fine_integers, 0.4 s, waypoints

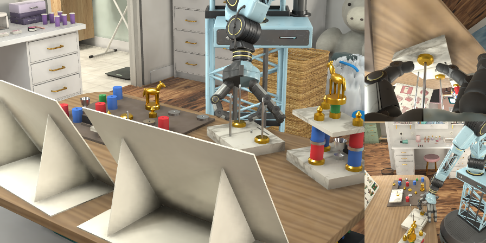R 631 -17 48, 48 -3 -88, 1 100 -2, 50, tips 0 -37 159, 30 122 158, 0 36 161, -30 123 158. Camera 2351 1 659, -94 -10 -34, -10 99 -2
63075,-1696,4789,119,26439,-351,4973,0,-3743,15902,3034,12249,15833,0,3561,16114,-3034,12324,15833

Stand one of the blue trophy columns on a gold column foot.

62962,-1865,14207,-28,31270,-1067,4970,0,-3758,15850,3034,12447,15705,0,3521,16058,-3034,12483,15683
